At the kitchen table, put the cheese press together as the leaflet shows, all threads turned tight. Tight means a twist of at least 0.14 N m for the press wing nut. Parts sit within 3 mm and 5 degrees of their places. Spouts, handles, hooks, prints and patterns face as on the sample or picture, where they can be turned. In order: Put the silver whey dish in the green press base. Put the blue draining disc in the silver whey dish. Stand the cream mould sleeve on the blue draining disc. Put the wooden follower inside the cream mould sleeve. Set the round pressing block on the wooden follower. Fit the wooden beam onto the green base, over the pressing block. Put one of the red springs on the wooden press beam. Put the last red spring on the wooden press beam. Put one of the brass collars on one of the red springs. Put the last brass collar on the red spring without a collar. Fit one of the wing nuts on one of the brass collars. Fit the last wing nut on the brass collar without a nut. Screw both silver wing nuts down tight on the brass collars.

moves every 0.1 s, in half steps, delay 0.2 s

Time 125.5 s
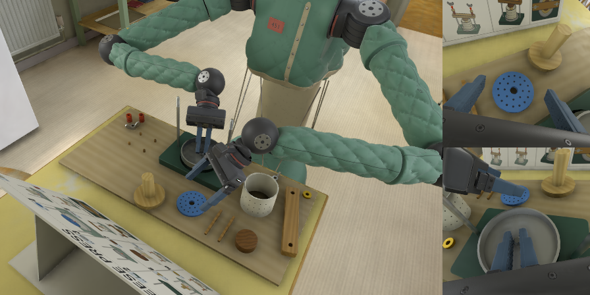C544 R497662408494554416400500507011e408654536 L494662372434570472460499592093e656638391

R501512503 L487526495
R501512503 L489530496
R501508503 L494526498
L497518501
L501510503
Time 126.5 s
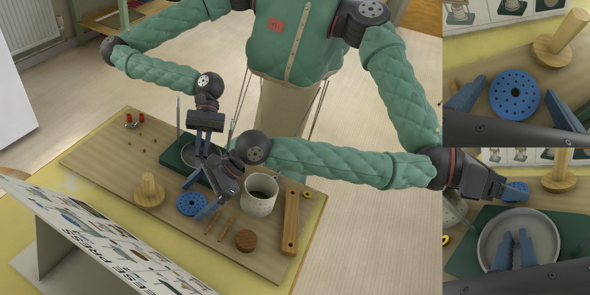C544 R497665408494553416400500507011e408657537 L491670371434570472460500592093e653642391

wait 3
R501500503502500501512
hold
hold
R499498502
R500488504 L502486501
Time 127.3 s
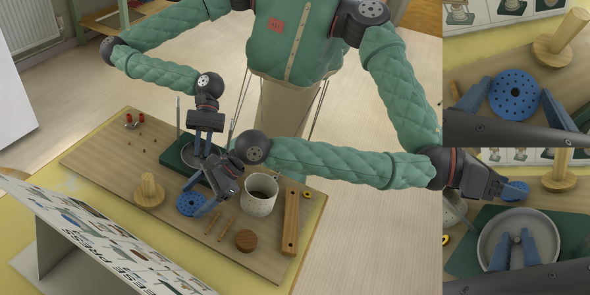C544 R497665408494554416400499507023e408656537 L491671371434570471460500592078e653642391

R500470504 L502466501
R497454518500498500500 L499438502e491474490
R487452540498496499500 L499414504e488462487
R470460563498494499523e464464568 L497394507e484454485
R452476582498492499500e458462602 L498388512e483454489
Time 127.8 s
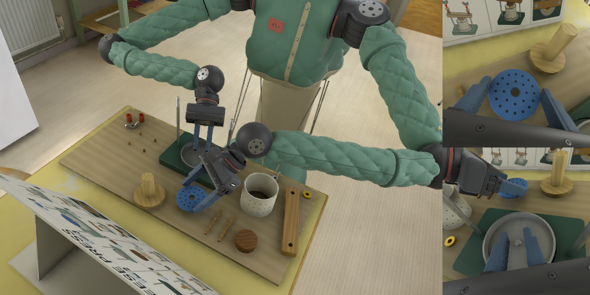C544 R496659410495554416400500506023e407654537 L491662371434570472460500592078e653639391

R434488580500492500500e458460623 L497388518e478454485
R417492561500492500500e461454626 L498390527500498500500e477456487
R405484524498492499500e469448604 L501396543500492500500e474458488
R401476486498492499500 L504412563500486500500e467464490
R414472451498492499500 L508442580500478500500e467478492
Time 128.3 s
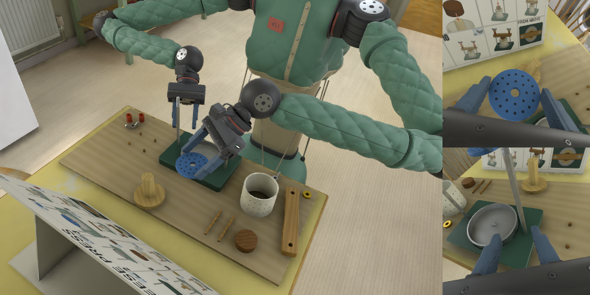C544 R480655427501553415400500499046e397644563 L491634375434570471459500591078e650626387

R430470425497494501500 L514468593500472500500e457490495
R452470405499494502500 L517498603500468500500e455506496
R474472398500494500500 L517520603500468500500e448514497
R493474395498496499500 L520540595500468500500e444522500
R505476391498496499500 L521554591500470500500
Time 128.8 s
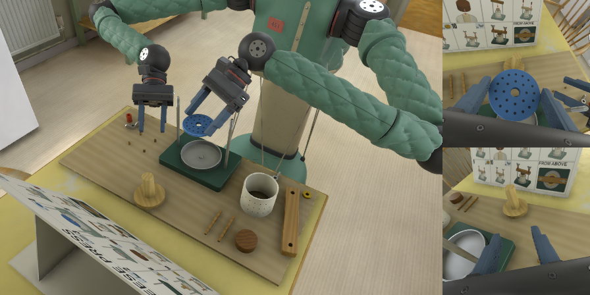C544 R461648410506552415400500493046e394634566 L493625398443569456440500580078e641620385

R515482392499496502500 L520572572500476500500
R522488395499496502500 L518590548500484500500
R524500408497496501500e529506411 L513598518e508558512
R520510435498496499500 L506594485e527550512
R513512464 L497578467e528538511
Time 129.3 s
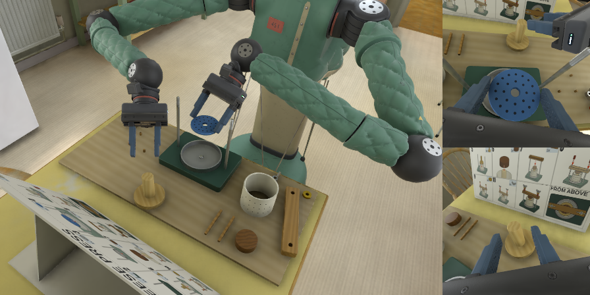C544 R463644382510551415401500489046e399634542 L497644416453569445424500565078e630630386

R507506488 L491550462
L489526472
hold
hold
hold
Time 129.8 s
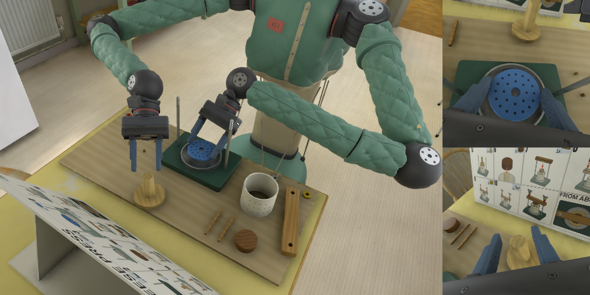C544 R465647375511551415401500487046e402635534 L496659408453569445424500565078e635638388

L502498501
hold
L501504503
L503508503
L503512503
L502514501
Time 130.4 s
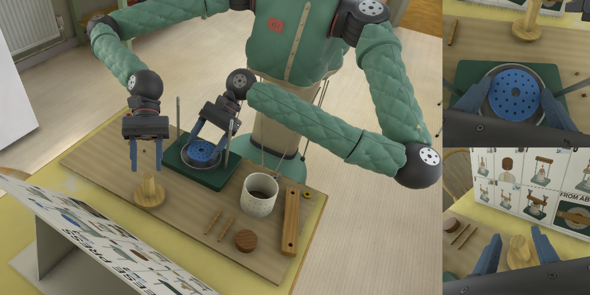C544 R465647375511551415401500487046e402635534 L496660408453569445424500565078e635638388

L502514501
L502514501
L501510503
L501508503
hold
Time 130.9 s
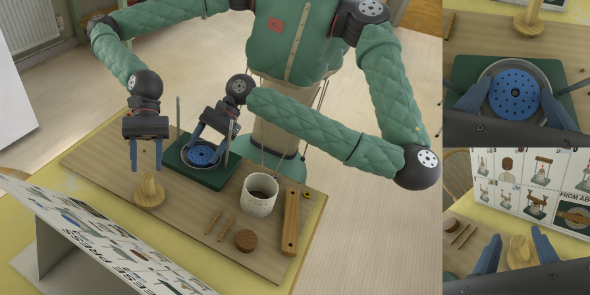C544 R465647375511551415401500487046e402635534 L496664408453569445424500565078e636641389

L502500501
hold
hold
L502498501500500500510
L502498501500500500504
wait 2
L501486503
